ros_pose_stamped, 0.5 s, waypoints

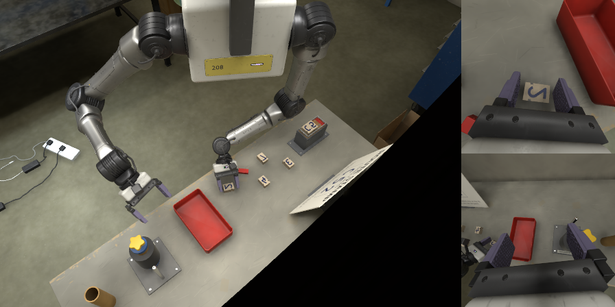R 433 -297 318, 53 56 -64, 72 -69 0, 94. L 253 -49 33, 78 10 -62, 13 -99 1, 60. Base. Camera 844 -114 1251, -52 6 -85, 11 99 0
right_pose: {position: {x: 0.4325, y: -0.2969, z: 0.3181}, orientation: {x: -0.832, y: -0.355, z: -0.392, w: 0.168}}
right_gripper: {position: 0.0940}
left_pose: {position: {x: 0.2532, y: -0.0487, z: 0.0331}, orientation: {x: -0.897, y: -0.059, z: -0.436, w: 0.026}}
left_gripper: {position: 0.0596}
base: {forward: 0.0000, left: 0.0000, turn_left: 0.000}

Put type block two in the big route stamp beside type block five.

right_pose: {position: {x: 0.4325, y: -0.2970, z: 0.3181}, orientation: {x: -0.832, y: -0.355, z: -0.392, w: 0.168}}
left_pose: {position: {x: 0.2532, y: -0.0487, z: 0.0333}, orientation: {x: -0.898, y: -0.059, z: -0.436, w: 0.026}}
left_gripper: {position: 0.0325}
base: {forward: 0.0001, left: -0.0001, turn_left: 0.000}
